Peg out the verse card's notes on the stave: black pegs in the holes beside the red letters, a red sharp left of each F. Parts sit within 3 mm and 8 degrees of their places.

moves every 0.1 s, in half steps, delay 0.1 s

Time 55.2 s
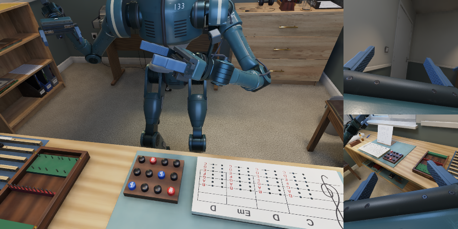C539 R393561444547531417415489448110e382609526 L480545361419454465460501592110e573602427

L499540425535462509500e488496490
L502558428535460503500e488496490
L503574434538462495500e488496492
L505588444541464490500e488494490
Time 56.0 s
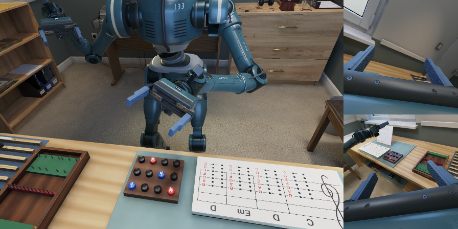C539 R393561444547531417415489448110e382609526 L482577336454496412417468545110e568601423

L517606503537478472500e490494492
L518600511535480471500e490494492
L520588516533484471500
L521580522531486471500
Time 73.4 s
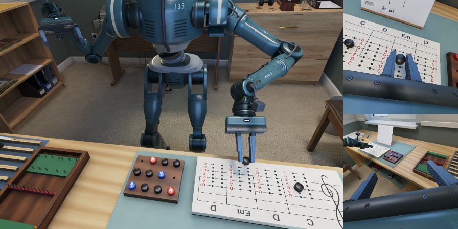C539 R393561444547531417415490448110e382609526 L550622343493559420400500509021e607584443

L602500480
L600502480
L590512482
L575524485
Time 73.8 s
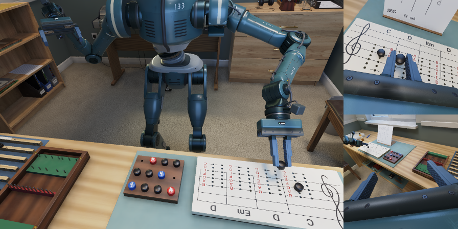C539 R393561444547531417415489448110e382609526 L573623338493559420400500509021e613577448

L543530491
L516528497500500500500
L502516500
hold
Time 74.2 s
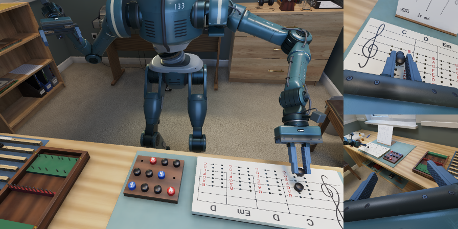C539 R393561444547531417415490448110e382609526 L581629337492559420400500509021e613578449

hold
L500506500
L500514500
L500522500
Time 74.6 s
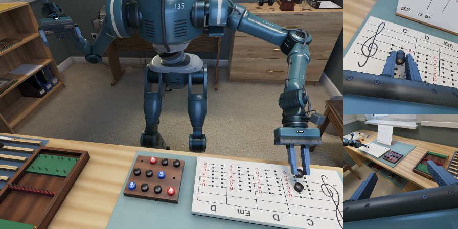C539 R393561444547531417415489448110e382609526 L581631337492559420400500509021e612578449

L500524500
L500522500
L500522500
L500526502
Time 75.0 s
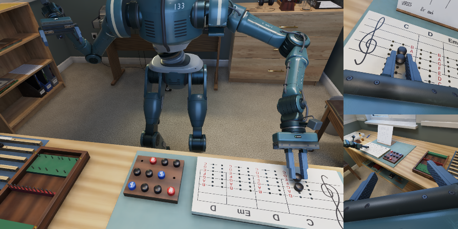C539 R393561444547531417415489448110e382609526 L581635337492559419400500509021e611581448

L500528502
L500528502
L500528502
L500530502
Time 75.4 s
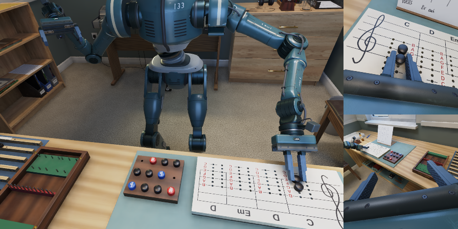C539 R393561444547530417415489448110e382609526 L581637337492557418400500509021e611582448

hold
L500522502
L500516502
L500508502
L500502500
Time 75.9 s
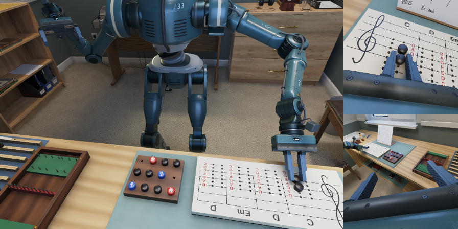C539 R393561444547531417415490448110e382609526 L581637337492558419400500509021e611582448

hold
hold
L500502500500500500510
L500502502500500500509
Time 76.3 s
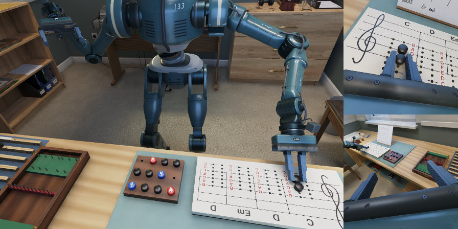C539 R393561444547531417415490448110e382609526 L581637337493559419400500509021e611581448

hold
L500498500
L500496498
L500488500
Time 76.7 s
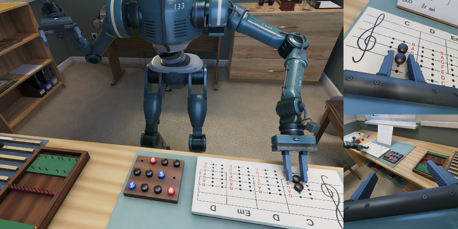C539 R393561444547531417415489448110e382609526 L581637337492559419400500509030e611581448

L500478500
L492464502
L480456504
L461458508
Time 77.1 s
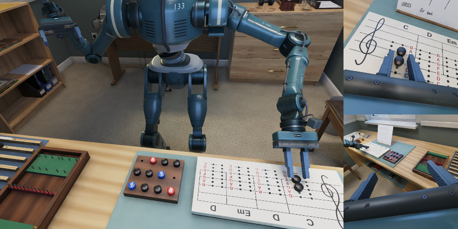C539 R393561444547531417415489448110e382609526 L580631337493559419400500509030e612578449

L441466512500502500500
L422478516e487518488
L412490518502502500500e480528484
L402498520
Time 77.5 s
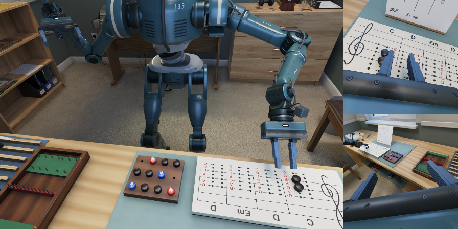C539 R393561444547531417415490448110e382609526 L566624340492559420401500510030e610581446

L400498518500502500500
L398500518500504500500
L398500520
L398500520500502500500
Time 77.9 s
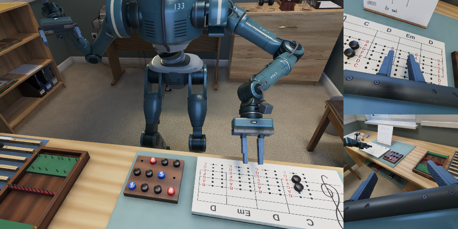C539 R393561444547531417415489448110e382609526 L543624345490559420401500512030e602589440

L400502520500502500500
L398502520500504500500
L398500520
L400500520500502500500
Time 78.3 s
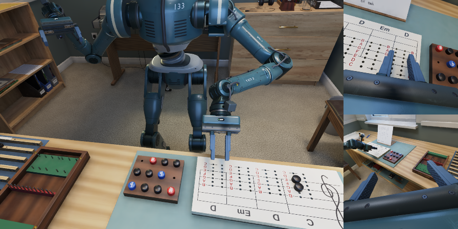C539 R393561444547531417415489448110e382609526 L523624349489559420401500514030e592595434

L400502520500502500500
L400500520500502502500
L398500520500504502500
L398502520
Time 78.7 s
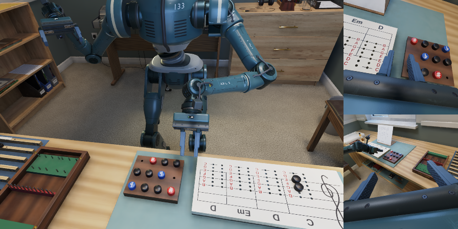C539 R393561444547531417415489448110e382609526 L498624354487559420401500516030e572601426

L402504520500502500500
L414512517
L431524514500502500500
L459528508500502500500
